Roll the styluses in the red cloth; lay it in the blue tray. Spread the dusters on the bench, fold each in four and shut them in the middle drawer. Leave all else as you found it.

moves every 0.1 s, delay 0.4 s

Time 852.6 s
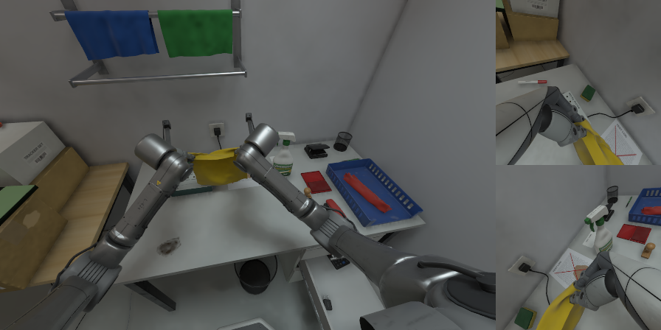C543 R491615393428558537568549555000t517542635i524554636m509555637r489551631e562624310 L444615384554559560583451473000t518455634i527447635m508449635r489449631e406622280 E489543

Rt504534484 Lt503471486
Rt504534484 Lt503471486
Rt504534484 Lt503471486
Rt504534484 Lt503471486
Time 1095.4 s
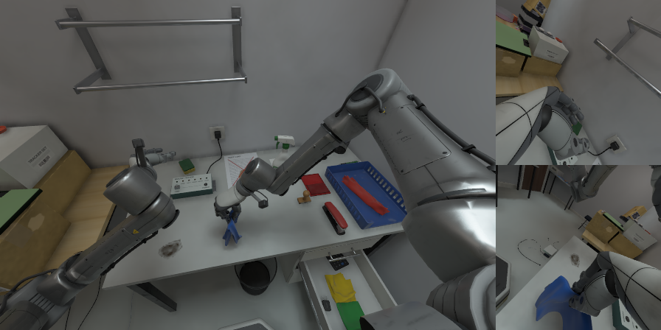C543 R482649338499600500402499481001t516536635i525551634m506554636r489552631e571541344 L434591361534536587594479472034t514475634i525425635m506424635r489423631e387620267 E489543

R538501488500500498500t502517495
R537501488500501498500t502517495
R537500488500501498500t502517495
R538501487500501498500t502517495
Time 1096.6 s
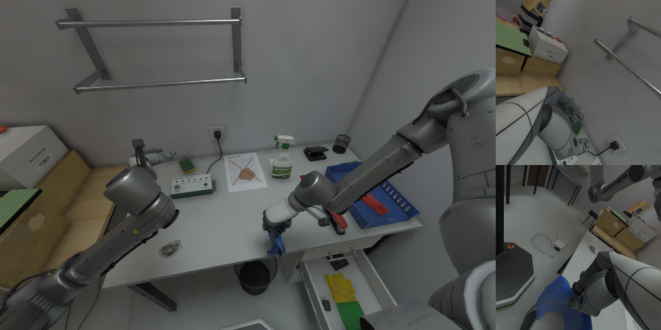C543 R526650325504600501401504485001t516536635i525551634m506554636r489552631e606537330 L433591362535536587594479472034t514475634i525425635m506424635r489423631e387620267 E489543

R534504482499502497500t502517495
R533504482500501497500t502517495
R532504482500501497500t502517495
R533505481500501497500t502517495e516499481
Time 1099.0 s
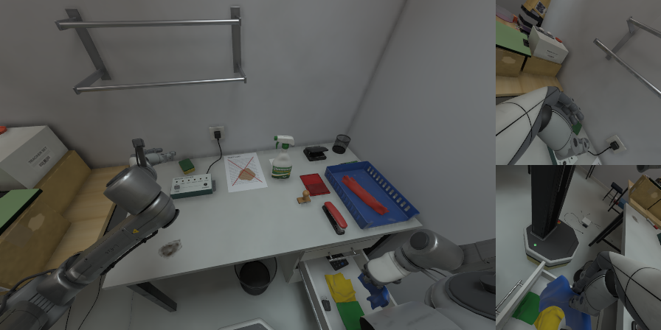C543 R610676293530595503405530489001t516536635i525551634m506554636r489552631e647542277 L433591362534536587594479472034t514475634i525425635m506424635r489423631e386620267 E489543

R533520497501498494500t502517495
R533520497501499494500t502517495
R533520497502499495500t502517495
R533520497502499495500t502517495
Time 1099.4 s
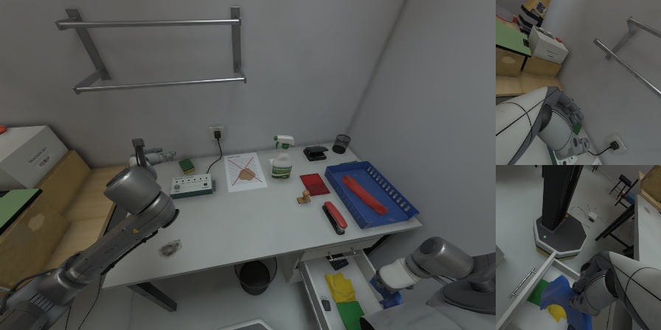C543 R625685291536593504407536488001t516536635i525551634m506554636r489552631e648547274 L433591362534536586594479472034t514475634i525425635m506424635r489423631e386620267 E489543

R534521497501499494500t502517495
R533521498501499494500t502517495
R533520497501498494500t502517495
R527516497t502517495
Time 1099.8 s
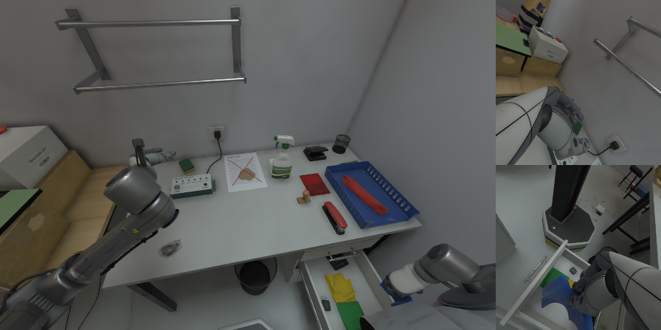C543 R639693291542591506410542486001t516536635i525551634m506554636r489552631e649554272 L433591362534536586594479472034t514475634i525425635m506424635r489423631e386620267 E489543

R514508498501499497500t502517495
Rt502517495
Rt502517495
Rt502517495
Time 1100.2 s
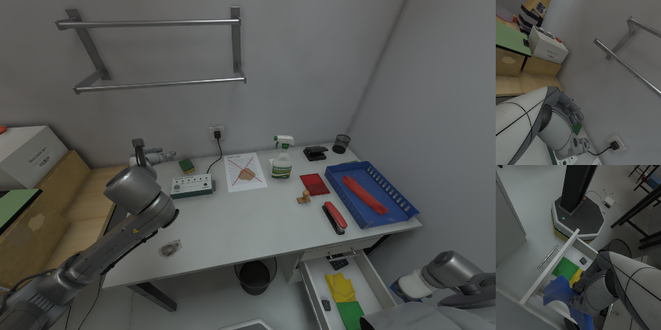C543 R653702290548587508414549485001t516536635i525551634m506554636r489552631e649562270 L433591362534537586594479472034t514475634i525425635m506424635r489423631e386620267 E489543

Rt502517495
Rt502517495
Rt502517495
Rt502517495
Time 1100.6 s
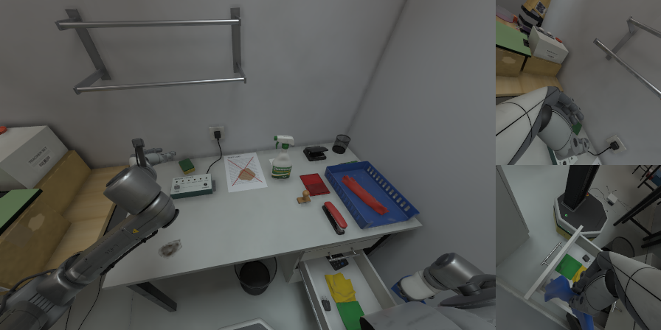C543 R655703290550586509415550485001t516536635i525551634m506554636r489552631e649565269 L433591362534536587594479472034t514475634i525425635m506424635r489423631e386620267 E489543

R499499499t502517495
Rt502517495
R499499499t502517495
Rt502517495
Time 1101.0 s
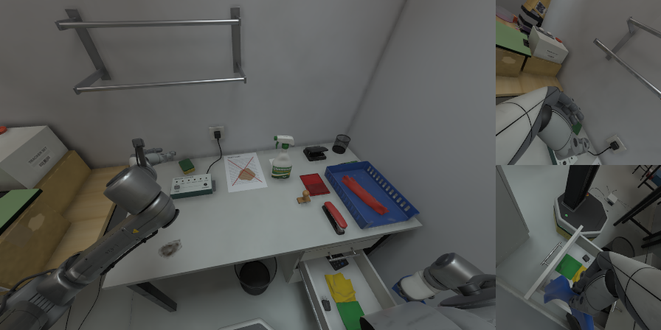C543 R655703290550586509415550485001t516536635i525551634m506554636r489552631e649565269 L433591362534536587594479472034t514475634i525425635m506424635r489423631e386620267 E489543

Rt502517495
Rt502517495
R499499499t502517495 L499500498
R499503499t502517495e500504500 L499503498e500503501
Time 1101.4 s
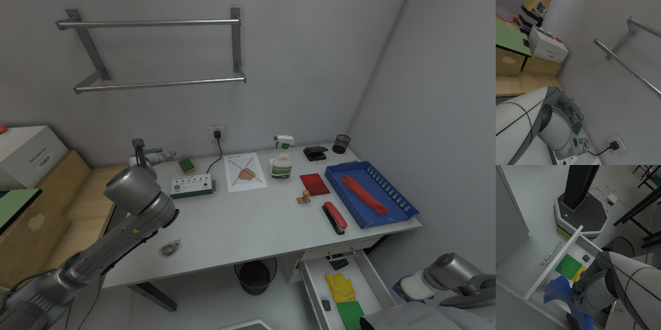C543 R655703290550586509415550485001t516536635i525551634m506554636r489552631e649565269 L433591362534536587594479472034t514475634i525425635m506424635r489423631e386620267 E489543

R499508499t502517495e500510500 L499509499e500509501
R500515499t502517495e500517501 L499515499e501516502
R500520499t502517495e500521501 L500520499e501521501
R499525499t502517495e499527501 L500525499e501524499
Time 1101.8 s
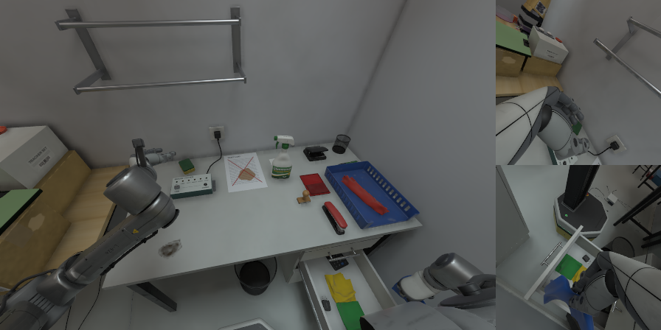C543 R655703290550586509415550485001t516536635i525551634m506554636r489552631e649565269 L433591362534536587594479472034t514475634i525425635m506424635r489423631e386620267 E489543

R499526499t502517495e499528500 L499527499e501524497
R500524499t502517495e499526500 L499524498e501523498
R500521499t502517495e500523501 L499521498e501521500
R499520499t502517495e500522501 L499521499e501521501
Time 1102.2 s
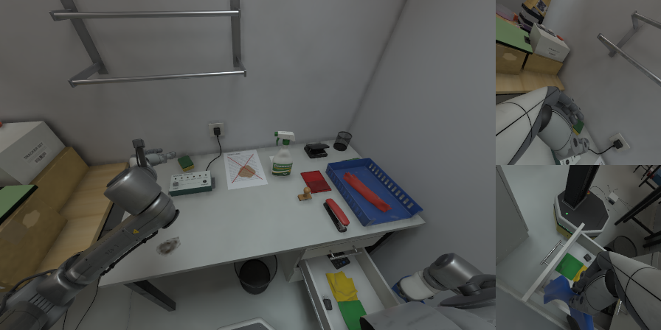C543 R654704290549586509415550485001t516536635i525551634m506554636r489552631e649564269 L433592362534536586594479472034t514475634i525425635m506424635r489423631e386618267 E489543

R499519500t502517495e500521501 L499520499e500521502
R500520499t502517495e500522501 L499520499e500521502
R500521499t502517495e500523501 L499521499e501522501
R499521499t502517495e500523501 L499522499e501522501
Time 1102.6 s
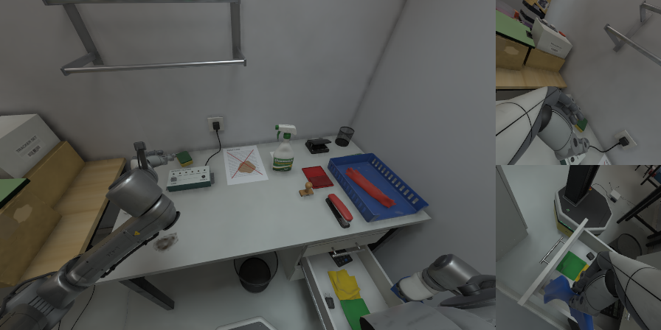C543 R655705290550586508415550485001t516536635i525551635m506554636r489552631e649566269 L433593362534536587594479472034t514475634i525425635m506424635r489423631e386619266 E489543

R499521499t502517495e500523501 L499521498e501522501
R500520499t502517495e500522501 L499520498e500521502
R500522499t502517495e500524500 L499522499e501522501
R500521500t502517495e500523500 L500522499e501522501
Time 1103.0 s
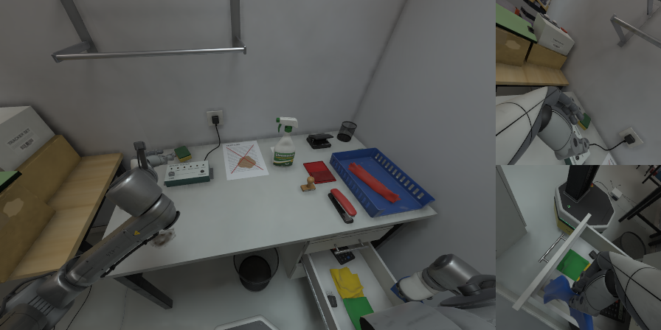C543 R655705290550586509415550485001t516536635i525551635m506554636r489552631e649565269 L433593362534536587594479472034t514475634i525425635m506424635r489423631e386619266 E489543

R499520499t502517495e500522501 L500521499e501522501
R499519500t502517495e500521501 L499520499e501521502
R499518499t502517495e500520501 L499518499e500520504
R500513499t502517495e501515501 L499513499e500517505
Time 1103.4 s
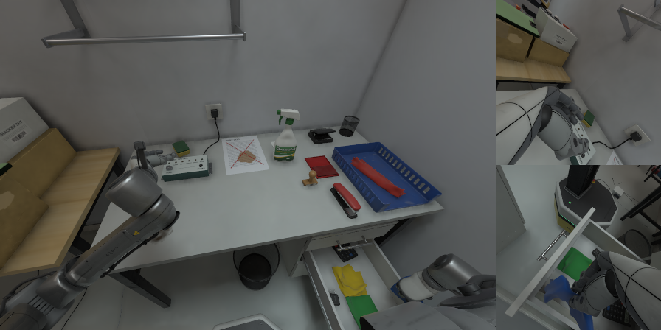C543 R655705290550586508415550485001t516536635i525551635m506554636r489552631e649565269 L433593362534537587594479472034t514475634i525425635m506424635r489423631e386619266 E489543

R500506500t502517495 L499506499e500510504
Rt502517495
Rt502517495
Rt502517495
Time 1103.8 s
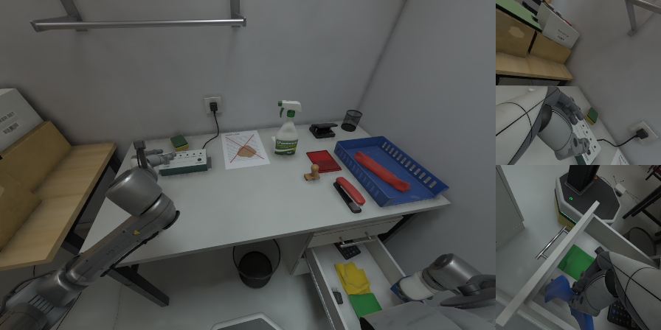C543 R654704290550586509415550485001t516536635i525551635m506554636r489552631e649565269 L433592362534536587594479472034t514475634i525425635m506424635r489423631e386619266 E489543

Rt502517495
Rt502517495
Rt502517495
Rt502517495
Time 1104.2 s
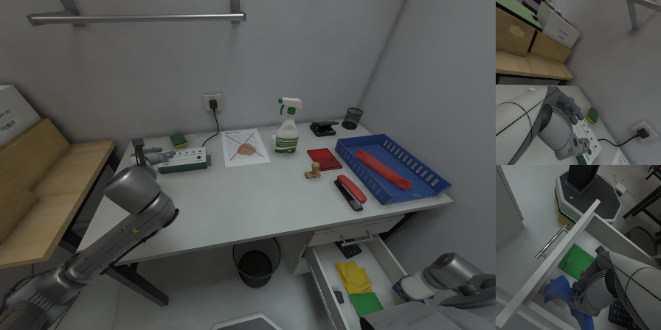C543 R655703290550586509415550485001t516536635i525551635m506554636r489552631e649564270 L433591362534536587594479472034t514475634i525425635m506424635r489423631e386619267 E489543

R500500499t502517495
R503505499500500499500t502517495
R506511498501500497500t502517495
R508514498501499496500t502517495
R507514498501499496500t502517495
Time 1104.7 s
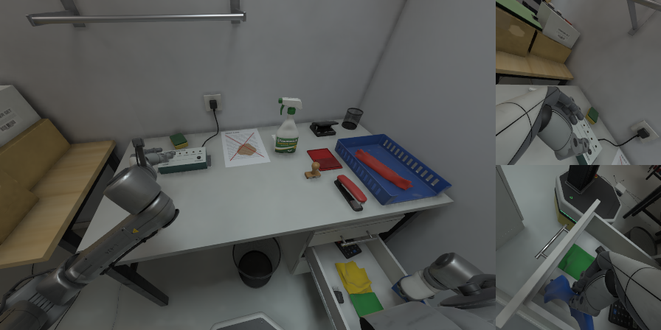C543 R655703290550586509415550485001t516536635i525551635m506554636r489552631e649565270 L433591362534536587594479472034t514475634i525425635m506424635r489423631e386619267 E489543

R507513499501499496500t502517495
R506513499501500496500t502517495
R504512499501500497500t502517495
R500512499501500498500t502517495
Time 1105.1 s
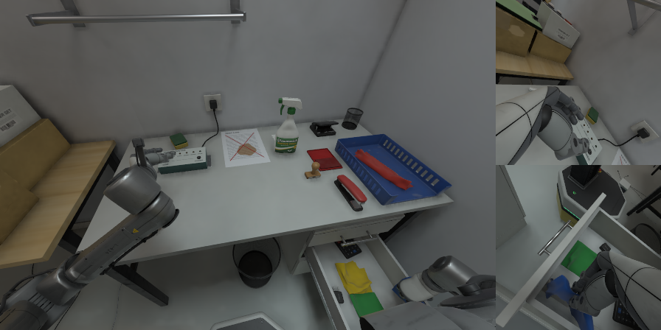C543 R657708290553585509417553485000t516536635i525551635m506554636r489552631e648568269 L433591362534536587594479472034t514475634i525425635m506424635r489423631e386619267 E489543

R499511498501500498500t502517495
R498511498500500498500t502517495
R499511499500500498500t502517495
R497511499500500498500t502517495
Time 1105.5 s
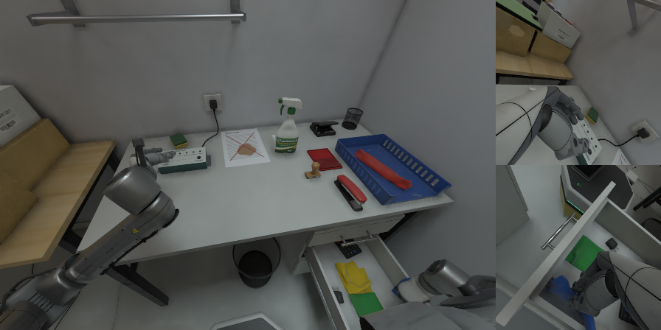C543 R660713289556582510419557485000t516536635i525551635m506554636r489552631e647574270 L433591362534536587594479472034t514475634i525425635m506424635r489423631e386619267 E489543

R494509498t502517495
R489506497t502517495
R487504497t502517495
R486504497t502517495
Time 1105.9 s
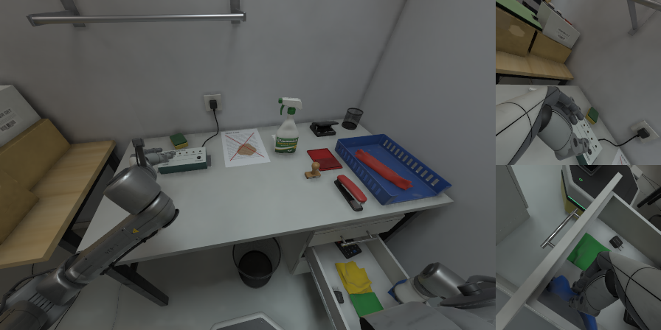C543 R659718289558581511421559485000t516536635i525551635m506554636r489552631e646579270 L433591362534536587594479472034t514475634i525425635m506424635r489423631e386619267 E489543

R487504497t502517495
R487505497t502517495
R488506497t502517495
R489507497t502517495
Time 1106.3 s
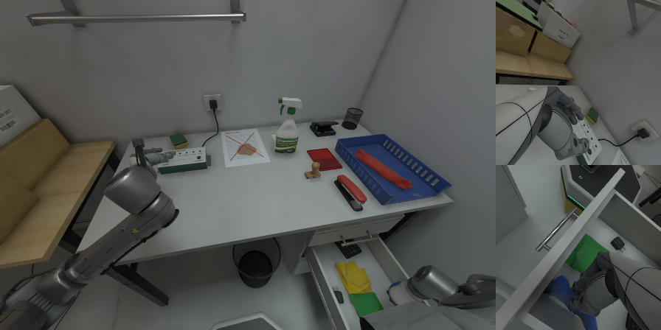C543 R655721288559580511421560485000t516536635i525551635m506554636r489552631e644582272 L433591362534536587594479472034t514475634i525425635m506424635r489423631e386619267 E489543

R489507498t502517495
R489507498t502517495
R489507498t502517495
R489507497t502517495
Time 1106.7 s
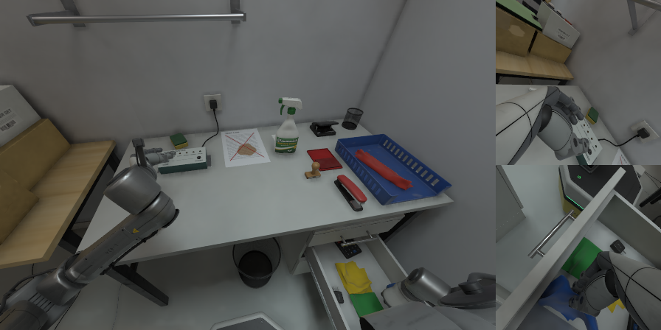C543 R650724287559580511421560485000t516536635i525551635m506554636r489552631e643584274 L433591362534536587594479472034t514475634i525425635m506424635r489423631e386619267 E489543

R490508497t502517495
R490509498t502517495
R490509498t502517495
R490509498t502517495
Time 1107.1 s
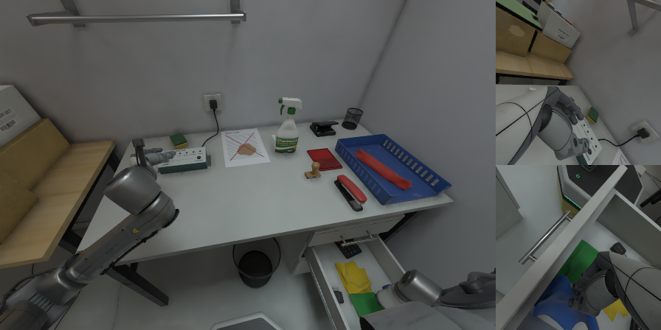C543 R646727287559580511421560485000t516536635i525551635m506554636r489552631e642587275 L433591362534536587594479472034t514475634i525425635m506424635r489423631e386619267 E489543

R489509497t502517495
R489508497t502517495
R493504498t502517495
Rt502517495
